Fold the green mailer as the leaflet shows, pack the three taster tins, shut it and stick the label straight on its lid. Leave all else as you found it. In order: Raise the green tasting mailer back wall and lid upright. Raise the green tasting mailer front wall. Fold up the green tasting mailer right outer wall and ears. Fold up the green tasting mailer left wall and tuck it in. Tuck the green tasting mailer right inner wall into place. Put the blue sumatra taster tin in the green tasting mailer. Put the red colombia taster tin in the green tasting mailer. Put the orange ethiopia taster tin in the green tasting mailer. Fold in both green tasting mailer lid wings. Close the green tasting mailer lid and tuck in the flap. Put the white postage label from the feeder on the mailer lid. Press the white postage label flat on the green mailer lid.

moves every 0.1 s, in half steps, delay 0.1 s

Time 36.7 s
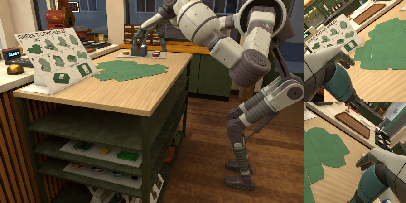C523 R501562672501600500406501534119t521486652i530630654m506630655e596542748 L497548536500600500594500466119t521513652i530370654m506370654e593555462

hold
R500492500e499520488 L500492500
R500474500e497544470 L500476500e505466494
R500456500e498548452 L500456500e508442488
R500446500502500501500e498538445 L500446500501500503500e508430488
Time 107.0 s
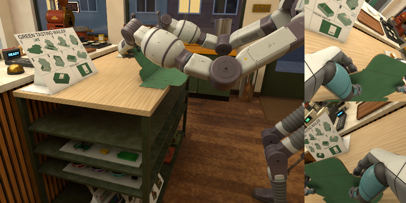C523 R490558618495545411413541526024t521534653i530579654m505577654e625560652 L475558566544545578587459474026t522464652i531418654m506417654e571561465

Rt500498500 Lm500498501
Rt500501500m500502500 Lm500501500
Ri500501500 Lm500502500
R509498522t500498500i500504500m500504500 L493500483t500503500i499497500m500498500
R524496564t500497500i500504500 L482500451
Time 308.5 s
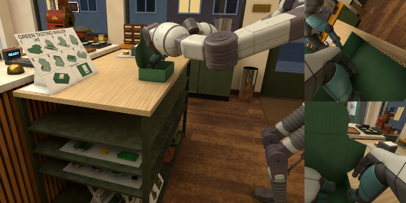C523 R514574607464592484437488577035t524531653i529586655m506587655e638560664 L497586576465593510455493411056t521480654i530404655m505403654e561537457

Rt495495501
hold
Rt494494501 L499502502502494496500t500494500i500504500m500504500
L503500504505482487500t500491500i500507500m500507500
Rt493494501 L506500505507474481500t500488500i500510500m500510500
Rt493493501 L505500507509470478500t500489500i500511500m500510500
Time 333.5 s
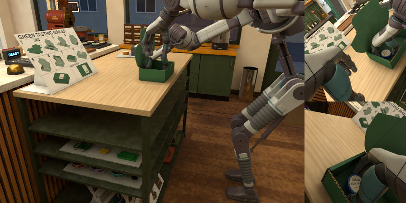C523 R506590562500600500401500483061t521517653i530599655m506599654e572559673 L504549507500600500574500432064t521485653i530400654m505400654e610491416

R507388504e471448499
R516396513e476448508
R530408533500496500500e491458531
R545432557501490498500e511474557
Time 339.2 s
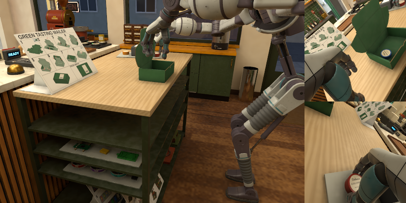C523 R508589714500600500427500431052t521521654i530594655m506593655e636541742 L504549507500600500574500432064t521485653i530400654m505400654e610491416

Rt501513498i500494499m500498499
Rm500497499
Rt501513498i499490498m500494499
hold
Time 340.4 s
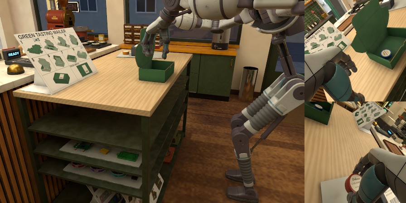C523 R509571713499600500427500431050t522523653i530593654m506593654e635534744 L504549507500600500574500432064t521485653i530400654m505400654e610491416

R523460415498512499500
R526488399499514497500e511494505
R526496395500514500500
R526500395500512500500
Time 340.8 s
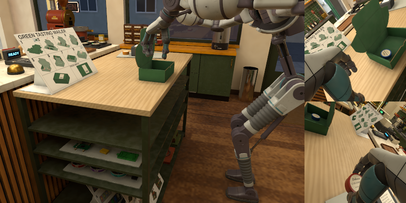C523 R513561698500600500423500437050t522523653i530593654m506593654e636531745 L504549507500600500574500432064t521485653i530400654m505400654e610491416

R528500395499512502500
R528500395497512501500
R529500394498514499500
R526500395498512499500
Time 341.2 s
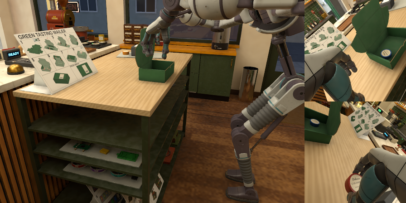C523 R519561676500600500417500444050t522523653i530593654m506593654e636532745 L504549507500600500574500432064t521485653i530400654m505400654e610491416

R526500395498512499500e467512486
R528500395498512499500
R528498395500512500500
R529500394499512502500
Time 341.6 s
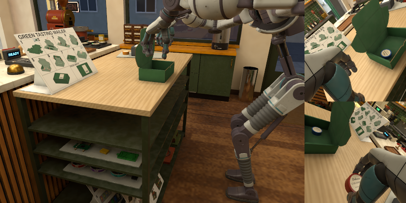C523 R524561655500600500412500452050t522523653i530593654m506593654e629535741 L504549507500600500574500432064t521485653i530400654m505400654e610491416

R527498393499514502500
R523500393500514500500
R516500394500512500500e420522446
R502502394500512500500e411520437
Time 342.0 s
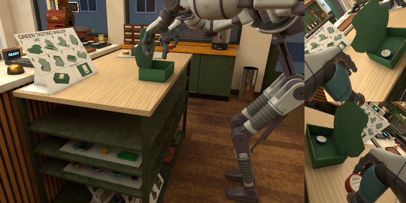C523 R530561634500600500408500461050t522523653i530593654m506593654e617541734 L504549507500600500574500432064t521485653i530400654m505400654e610491416

R490504392500514500500e405520427
R475506393500514500500
R466504395500512500500
R463504396500512500500
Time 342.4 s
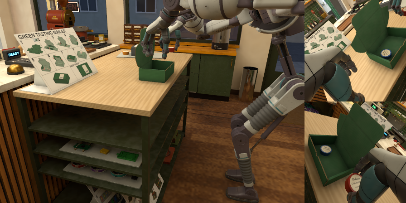C523 R528562612500600500405500470050t522523653i530593654m506593654e598545720 L504549507500600499574499432064t521485653i530400654m505400654e610491416

R462506398500514500500
R458510401500514500500e425508404
R457516404500512500500e432504408
R450524412499508502500e447506415
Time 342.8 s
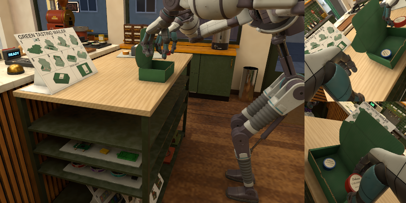C523 R520563591501600500402501479050t522523653i530593654m506593654e581548700 L504549507500600499574499432064t521485653i530400654m505400654e610491416

R448532425e461512427
R463524454e480508456
hold
hold
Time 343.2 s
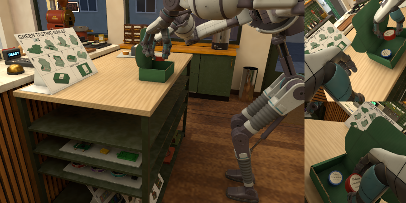C523 R511568576501600500401501483050t522523653i530593654m506593654e572550685 L504549507500600500574499432064t521485653i530400654m505400654e610491416

R503498504499500502500
hold
R498524499
R497566501
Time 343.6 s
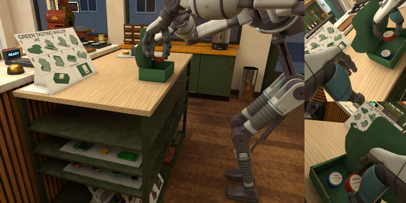C523 R511568576500600500401500483050t522523653i530593654m506593654e572550685 L504549507500600500574500432064t521485653i530400654m505400654e610491416

R499594502
R501592503e529540505
R499570502e521526506
R500548500
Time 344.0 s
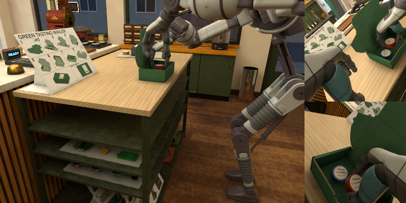C523 R511583576500600500401500483050t522523653i530593654m506593654e577557686 L504549507500600500574500432064t521485653i530400654m505400654e610491416

R500528500t500507500i500495500m500498500
Rt500501500i500499500m500499500
Rt500499500i500501500m500501500
hold
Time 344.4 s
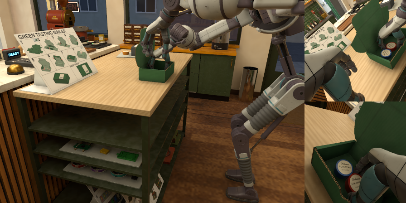C523 R511590576500600500401500483051t521522653i530594655m505594654e579560686 L504549507500600500574500432064t521485653i530400654m505400654e610491416

Rt500500499i500501500m500501500
Rt500499500i500501500m500502500
Rt500497500i500504500m500504500
Ri500503500m500503500
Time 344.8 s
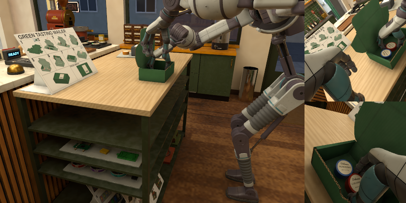C523 R511590576500600500401500483054t521521653i530595655m505595654e579560686 L504549507500600500574500432064t521485653i530400654m505400654e610491416

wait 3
Rm500501500
hold
hold
R500458500
R502416501e473462495
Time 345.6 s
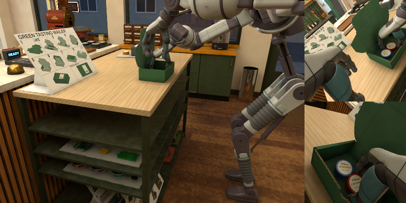C523 R511590576500600500401500483060t521518653i530598655m505599654e579560686 L504549507500600500574500432064t521485653i530400654m505400654e610491416

R505388503e467446499
R514394512501502498500e473448504
R530410533501510498500e489460517
R548432556500520500500e506476532
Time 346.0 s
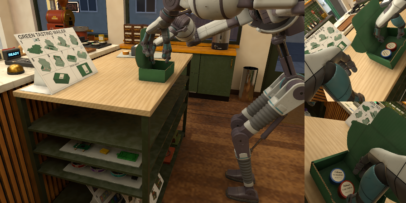C523 R512571577500600500401500484060t521518653i530598655m505599654e574552686 L504549507500600500574500432064t521485653i530400654m505400654e610491416

R556458580500524500500e524490550
R553474594501526498500e536496561
R544488603501526498500e547500566
R537494604501526498500e552492571
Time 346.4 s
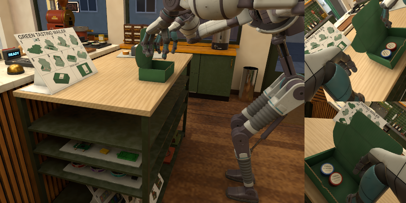C523 R522561591499600499400499499060t521518653i530598655m505599654e578549696 L504549507500600500574500432064t521485653i530400654m505400654e610491416

R534500605501524498500e552466582
R531498607503526499500e555458586
R516500611503526499500e559470574
R496500610501528498500e557484560
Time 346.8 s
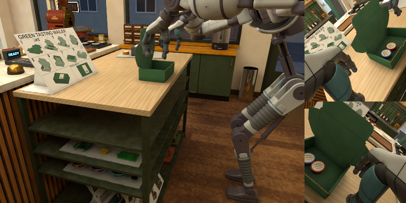C523 R529560613499600499401499516060t521518653i530598655m505599654e590544712 L504549507500600500574500432064t521485653i530400654m505400654e610491416

R467502605500528496500
R446502598501526498500
R432502591503526499500
R430504586502524501500e512486515
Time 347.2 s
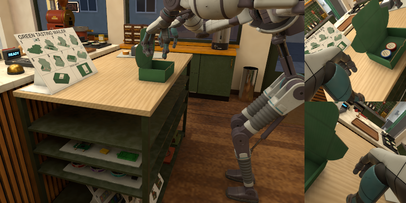C523 R524560634500600499406500534060t521518653i530598655m505599654e599542722 L504549507500600500574500432064t521485653i530400654m505400654e610491416

R428502585500524500500e507486513
R429502587502524501500e504486509
R429504587502526501500e500490504
R429504587501526503500t500498500i499502500m500501500e497490501
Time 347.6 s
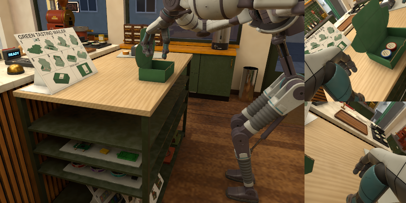C523 R510560651501600499413501550060t521518653i530598655m505599654e601539725 L504549507500600500574500432064t521485653i530400654m505400654e610491416

R428504585501524503500t500494500i499505500m500505500e494490499
R428502585501524503500t500491500i500508500m500508500e488488496
R428502585502524501500t500492500i500508500m500508500e484488492
R429504587502526501500e480490490
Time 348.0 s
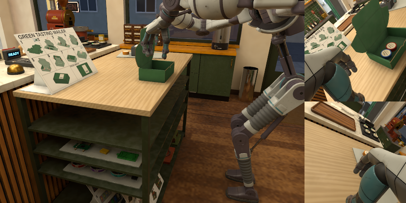C523 R495561669501600499424501564070t521513653i530603655m505603654e600537725 L504549507500600500574500432064t521485653i530400654m505400654e610491416

R428502585501524503500i500502500e478488486
R429504583501524503500e474488485
R428500585503524504500
R428506585504526502500
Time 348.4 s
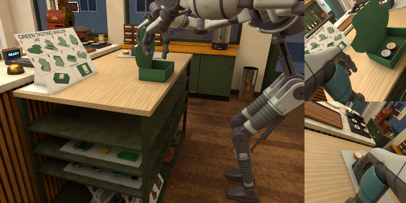C523 R481561686501600499436502577079t521508653i530608655m505608654e595534722 L504549507500600500574500432064t521485653i530400654m505400654e610491416

R427502586504526502500
R425504586501524503500e456476467
R428504585501524503500e455472464
R429502583503524504500e449468459
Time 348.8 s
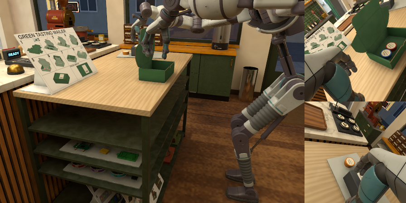C523 R466562704501600499451502587079t521508653i530608655m505608654e587531716 L504549507500600500574500432064t521485653i530400654m505400654e610491416

R429504583504524502500
R426502584504524502500
R434502572504522502500
R445502560503518504500
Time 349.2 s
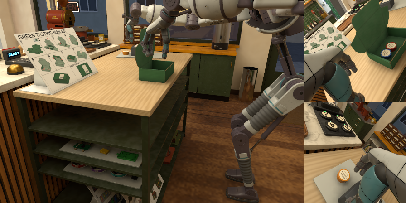C523 R452563721501600498466502594079t521508653i530608655m505608654e575523705 L504549507500600499574500432064t521485653i530400654m505400654e610491416

R456502552504514504500
R472498533505510503500
hold
R496500500504500502500
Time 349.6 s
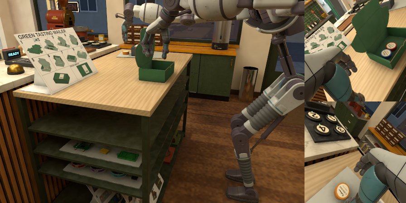C523 R443563732501600498477502597079t521508653i530608655m505608654e564514691 L504549507500600500574500432064t521485653i530400654m505400654e610491416

hold
hold
R498524499
R499548497
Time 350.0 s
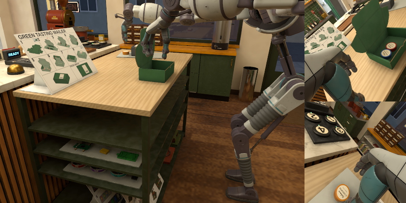C523 R443563732500600500477500597079t521508653i530608655m505608654e564515690 L504549507500600500574500432064t521485653i530400654m505400654e610491416

R499566497
R496566498
R496574498
R499584497
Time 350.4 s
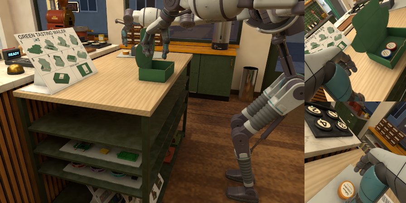C523 R442574732500600500477500597079t521508653i530608655m505608654e564519688 L504549507500600500574500432064t521485653i530400654m505400654e610491416

R501572498
R500546500
R500522500
hold
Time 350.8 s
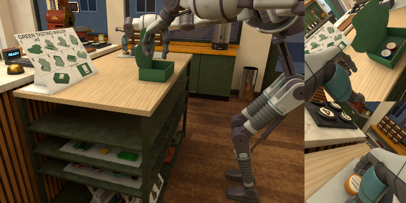C523 R442588732500600500477500597079t521508653i530608655m505608654e563524684 L504549507500600500574500432064t521485653i530400654m505400654e610491416

hold
Rt500503500i500499500m500498500
Rt500507500i500495500m500495500
Rt500510500i500492500m500491500
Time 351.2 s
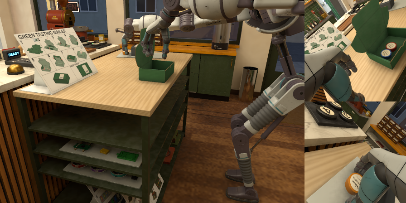C523 R442589731500600500477500597078t521509653i530607655m505607654e563525684 L504549507500600500574500432064t521485653i530400654m505400654e610491416

Rt500511500i500490500m500490500
Rt500511500i500489500m500489500
Rt500510500i500489500m500489500
Rt500509500i500494500m500495500
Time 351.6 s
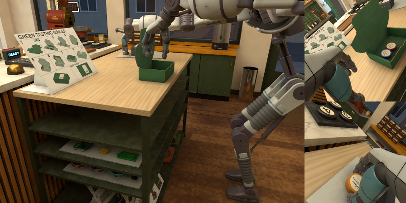C523 R442589731500600500477500597053t521522653i530595655m505595655e563525684 L504549507500600500574500432064t521485653i530400654m505400654e610491416

Rt501500500i500499500m501500500
Rt501506499i500496499m501499499
Rt501511498i500493498m501497498
Rt501512498i500492498
Rt501514498i500490499m500494499
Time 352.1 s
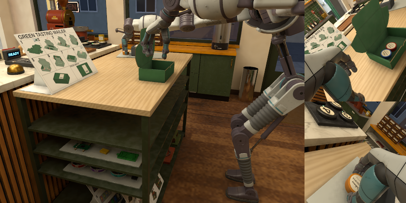C523 R442589731500600500477500597051t522522653i530593654m506594654e563525684 L504549507500600500574500432064t521485653i530400654m505400654e610491416

hold
hold
R500480500
R500456500
